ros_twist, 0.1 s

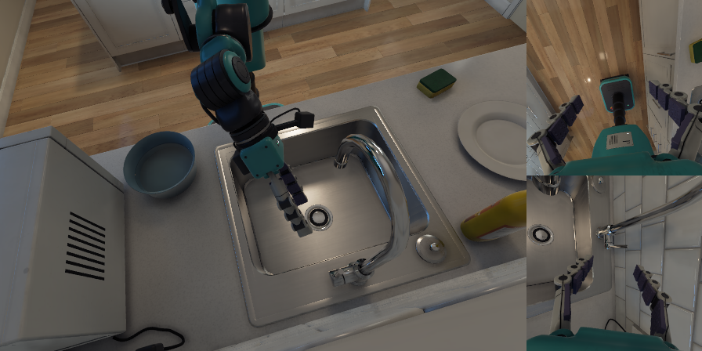R -10 -840 397, 30 -59 -75, -22 -81 54, 78. L 601 -77 502, 0 0 -100, 0 -100 0, 116. Camera -83 -996 862, 5 47 -88, 96 -25 -8

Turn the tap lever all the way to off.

right_twist: {linear: {x: 0.000, y: 0.012, z: 0.011}, angular: {x: 0.00, y: 0.00, z: 0.00}}
right_gripper: {position: 0.116}
left_twist: {linear: {x: 0.000, y: 0.000, z: 0.000}, angular: {x: 0.00, y: 0.00, z: 0.00}}
left_gripper: {position: 0.116}
